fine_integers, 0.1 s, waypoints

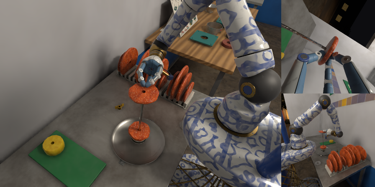R 387 122 325, -28 96 -7, -2 6 100, 5, tips 0 -18 146, 4 4 146, -6 4 146. Base. Camera 173 558 767, 33 -62 -71, -85 -53 7
38719,12151,32479,3045,-21390,-20006,474,0,-1789,14634,425,448,14570,-586,392,14560,0,0,0

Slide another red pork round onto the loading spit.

38794,12205,32230,3123,-21992,-19410,1287,0,219,13552,-1864,-1035,12654,1702,-988,12702,18,1,-8
